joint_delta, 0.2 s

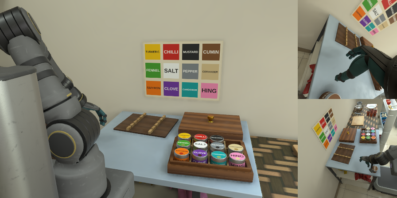R joints -98 24 -63 125 -26 34 93, 404 162 93, 0 0 -100, 84 -54 0, 67, tips 13 -1 105, 18 79 105, 3 79 105. Torso joints 516. Base. Camera -365 -323 478, 91 29 -30, 29 -95 -3

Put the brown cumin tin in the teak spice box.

R325471435570500589666501i500500500m500500500 B500500500
